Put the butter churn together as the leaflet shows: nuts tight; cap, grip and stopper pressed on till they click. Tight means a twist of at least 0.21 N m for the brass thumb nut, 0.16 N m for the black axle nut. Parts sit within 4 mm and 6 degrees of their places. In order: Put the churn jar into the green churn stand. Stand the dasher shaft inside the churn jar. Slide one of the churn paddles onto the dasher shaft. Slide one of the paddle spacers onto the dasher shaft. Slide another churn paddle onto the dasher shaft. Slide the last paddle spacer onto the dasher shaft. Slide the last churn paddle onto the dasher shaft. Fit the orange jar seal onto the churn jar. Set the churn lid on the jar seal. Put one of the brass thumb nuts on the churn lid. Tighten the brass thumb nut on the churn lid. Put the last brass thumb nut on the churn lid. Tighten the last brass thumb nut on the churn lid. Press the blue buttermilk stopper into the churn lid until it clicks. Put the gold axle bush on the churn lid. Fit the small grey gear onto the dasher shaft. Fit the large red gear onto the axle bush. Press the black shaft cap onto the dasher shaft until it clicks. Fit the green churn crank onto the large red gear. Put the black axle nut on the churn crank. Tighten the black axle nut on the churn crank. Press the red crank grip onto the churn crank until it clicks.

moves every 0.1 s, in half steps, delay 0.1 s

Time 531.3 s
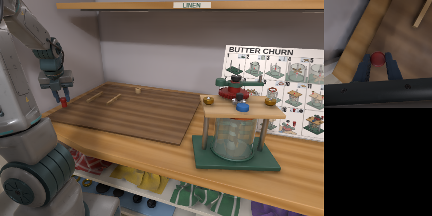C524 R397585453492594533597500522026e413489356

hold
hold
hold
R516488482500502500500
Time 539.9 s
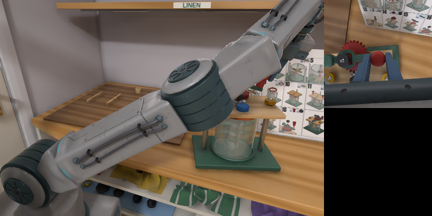C524 R567544394483592536598520495026e512533333

R497500501
R497492501499500497500
R496488501498500487500
R494484500499500479500
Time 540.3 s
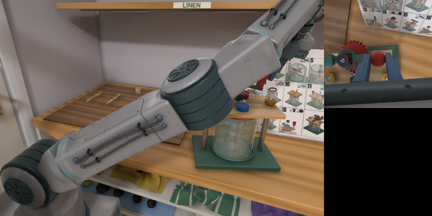C524 R567543395486593535599516495026e511532332

R492484499500500475500e483486456
R492484499499498477500
R494486500499498485500
R496486501
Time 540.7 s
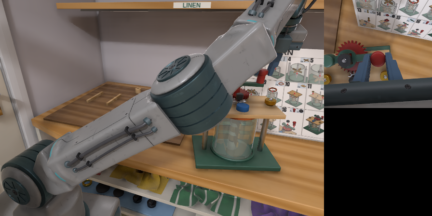C524 R565540394502594534600500496026e507529324

R499490502
hold
R498498499
hold
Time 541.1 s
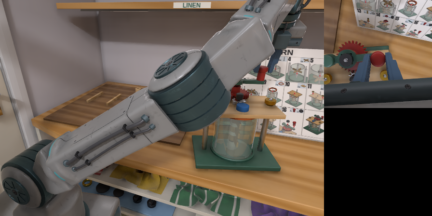C524 R565539395502594534600500496026e507529325

R498500499
R498506499
R498510499502502501500
hold
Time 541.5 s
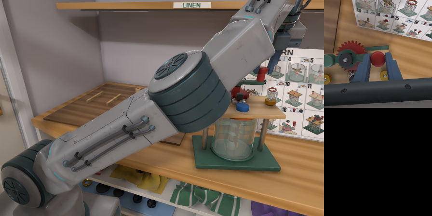C524 R565540395502594534600499495026e507529324

R498502499499502502515
R500500500499500502512
hold
hold
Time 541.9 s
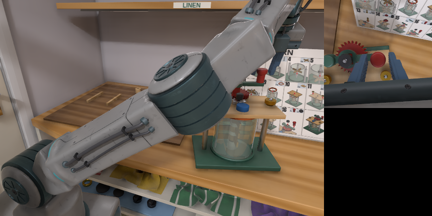C524 R565540394502594534600500495038e507529324

R500496500
R498478499
R495458496496500499532
R479440487487500500500
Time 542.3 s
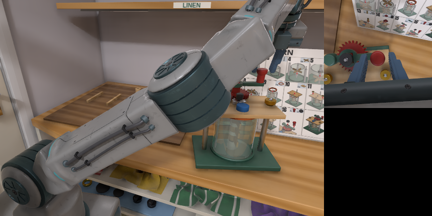C524 R564535394502595533600500495067e506527326

R457436476477500501500e462442540
R434448464470500501500e439426514
R420466455470500501500e422422487
R421482453472500503500e419428478
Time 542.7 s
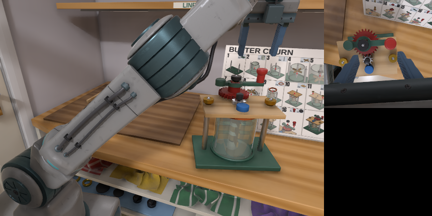C524 R551526386501599514600499495070e495514329

R430490458474500502500e428442483
R442494471480500502500e440456491
R459496478487500502500e453468497
R478498489493500502500e472482501
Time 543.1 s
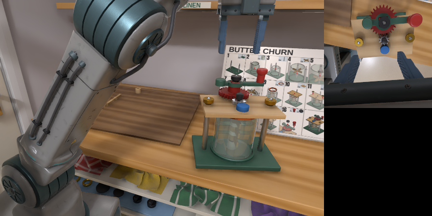C524 R540525381500600501600500495070e482504327

hold
hold
hold
hold
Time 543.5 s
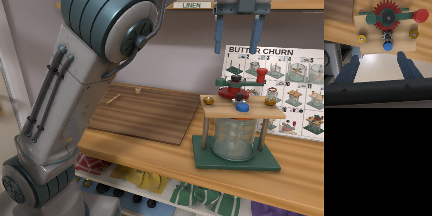C524 R540525380500600500600500495070e481503327

hold
hold
hold
hold
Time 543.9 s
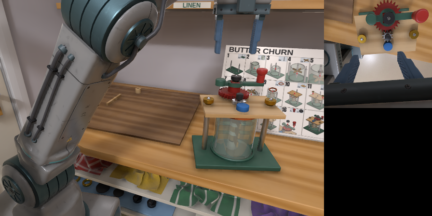C524 R540525380500600500600500495070e481503327

hold
hold
hold
hold
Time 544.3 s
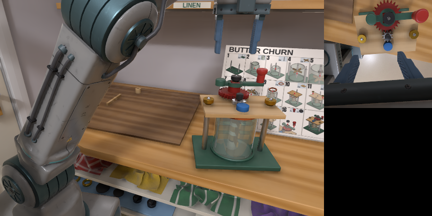C524 R540525380500600500600500495070e481503327

done
